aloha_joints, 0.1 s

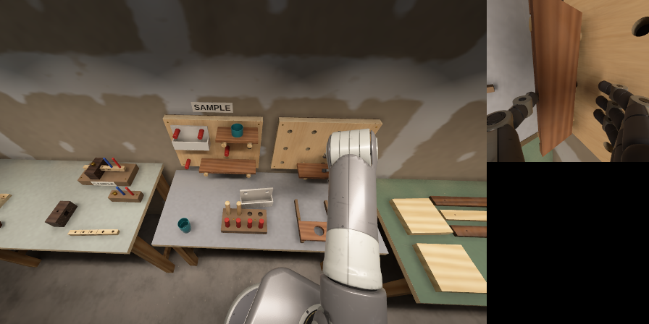R joints -21 63 -30 92 -51 -44 73, 808 67 218, 60 30 -74, 67 32 67, 108, tips 0 -67 175, 30 64 178, 0 64 178, -30 64 178. Torso joints 950. Base. Head 28 50. Camera 8 193 1045, 57 30 -77, 47 -88 0
[-0.360, 1.094, -0.531, 1.606, -0.892, -0.772, 1.279, 0.71, 0.000, -0.067, 0.175, 0.030, 0.064, 0.178, 0.000, 0.064, 0.178, -0.030, 0.064, 0.178, 0.950, 0.000, 0.000, 0.000, 0.489, 0.874]

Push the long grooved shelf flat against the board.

[-0.353, 1.104, -0.519, 1.606, -0.789, -0.798, 1.197, 0.70, 0.000, -0.066, 0.176, 0.030, 0.064, 0.178, 0.000, 0.065, 0.178, -0.030, 0.065, 0.178, 0.950, 0.000, 0.000, 0.000, 0.488, 0.874]
